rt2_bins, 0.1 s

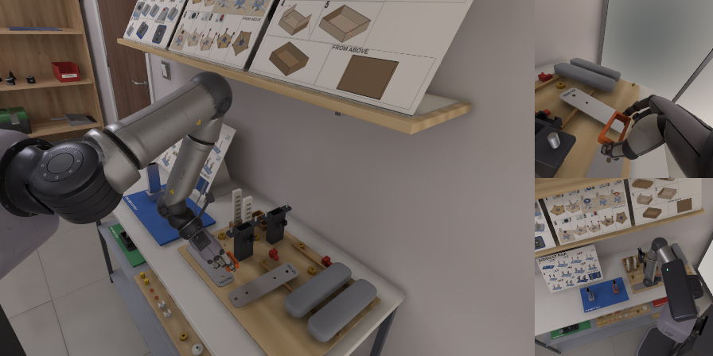R 287 -333 86, 33 -42 -85, -78 -62 0, 33, tips 13 7 105, 13 69 105, 6 37 53, -9 36 47. Base. Camera -299 -484 655, 88 9 -47, 13 -99 5

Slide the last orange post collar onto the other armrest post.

0 142 143 135 128 128 147 198 128 128 128 128 128 128 128 128 128 128 128 128 128 128 128
